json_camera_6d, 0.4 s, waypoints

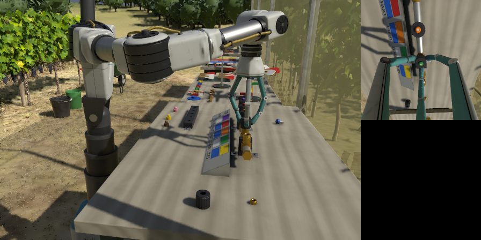R 208 5 900, 0 95 31, 73 21 -65, 26, tips 0 -20 199, 16 10 199, -15 10 200. Base. Camera 387, 0 -95 -31
{"arm": {"position": [0.208, 0.005, 0.900], "rotation": [0.687, -0.227, 0.690, 0.726, 0.212, -0.654], "gripper": 0.026, "thumb": [0.000, -0.020, 0.199], "index": [0.016, 0.010, 0.199], "middle": [-0.015, 0.010, 0.200]}, "base": [0.000, 0.000, 0.000]}

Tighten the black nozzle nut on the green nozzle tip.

{"arm": {"position": [0.208, 0.005, 0.900], "rotation": [0.977, 0.065, -0.202, -0.212, 0.306, -0.928], "gripper": 0.011, "thumb": [0.000, -0.002, 0.193], "index": [-0.006, -0.003, 0.190], "middle": [0.006, -0.006, 0.190]}, "base": [0.000, 0.001, 0.000]}
